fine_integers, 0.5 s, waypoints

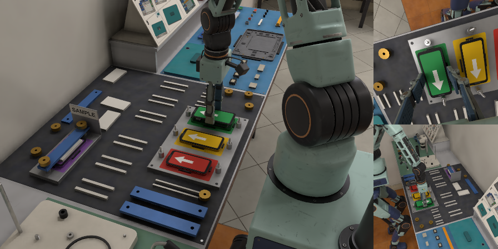R 315 -303 832, -1 -1 -100, -2 100 -1, 56. Base. Camera 51 548 1477, 30 -73 -62, -93 -38 0
31494,-30340,83232,292,-31356,152,5646,0,0,0

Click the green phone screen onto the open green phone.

31516,-30144,82461,196,-31421,119,4877,-7,-8,0
